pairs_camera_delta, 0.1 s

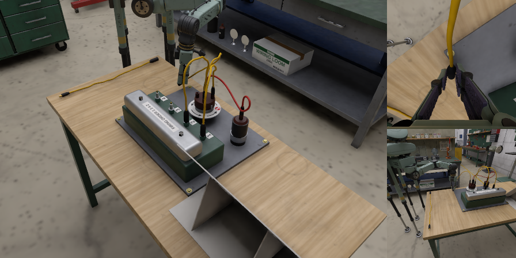R -49 -225 1446, -12 77 62, 10 63 -77, 18. Base. Camera 864, 1 -74 -67

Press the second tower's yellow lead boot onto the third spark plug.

position x=-14 y=-20 z=-37 rotation rx=+0.5 ry=+6.7 rz=-0.7 grip=-18 | base forward=+0 left=+0 turn_left=+0.0
